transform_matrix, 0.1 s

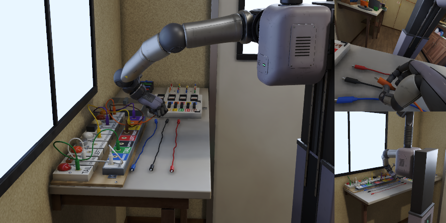R 367 -391 47, -26 -41 -87, -81 59 -4, 2, tips 15 26 91, 16 44 92, 6 37 57, -8 34 51. Base. Camera 586 1248 543, -14 -95 -28, -99 15 0
matrix: -0.531 -0.805 -0.263 0.367 -0.692 0.592 -0.413 -0.391 0.488 -0.037 -0.872 0.047; gripper: 0.002; thumb: 0.015 0.026 0.091; index: 0.016 0.044 0.092; middle: 0.006 0.037 0.057; ring: -0.008 0.034 0.051
base: 0.000 0.000 0.000

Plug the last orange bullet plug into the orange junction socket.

matrix: -0.741 -0.660 -0.121 0.381 -0.588 0.726 -0.357 -0.389 0.323 -0.193 -0.926 0.094; gripper: 0.000; thumb: 0.016 0.036 0.086; index: 0.018 0.034 0.085; middle: 0.006 0.037 0.055; ring: -0.008 0.034 0.050
